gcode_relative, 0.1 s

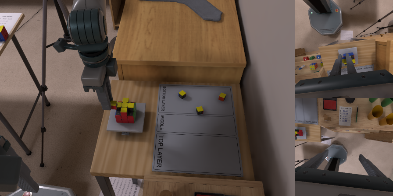R 422 -131 1196, 0 0 -100, 0 -100 0, 128. L 422 273 983, 0 0 -100, -7 100 0, 17. Base. Camera 648 -197 1603, -14 62 -77, 98 17 -5

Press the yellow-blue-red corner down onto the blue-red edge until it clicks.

T2 G91 G1 X-0.1 Y-0.3 Z-3.0 A0.0 B0.0 C0.0 S9.3
